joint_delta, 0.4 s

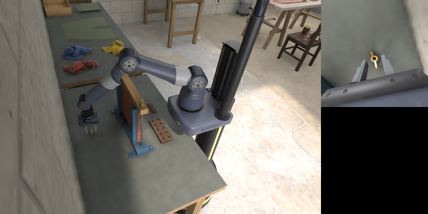R joints 16 76 55 0 49 -95, 620 -156 794, 0 0 -100, 98 -19 0, 38. Torso joints 588. Base. Camera 670 780 1789, -35 -66 -67, -91 41 7

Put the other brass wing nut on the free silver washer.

R500525486500488500499 B500500500
